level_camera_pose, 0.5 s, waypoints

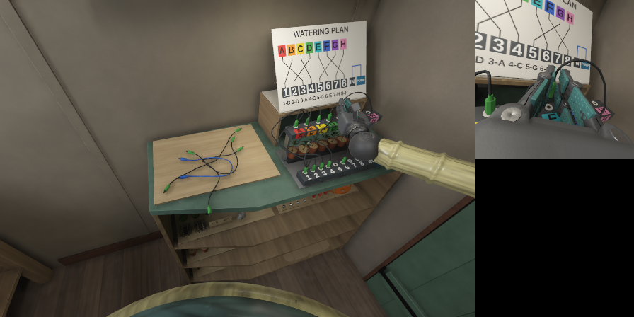R 397 420 712, 7 0 100, 100 1 -7, 10. Base. Camera 1520, 0 70 72, 100 0 0
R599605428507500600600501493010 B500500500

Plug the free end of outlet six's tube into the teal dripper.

R600608428507500600600501493000
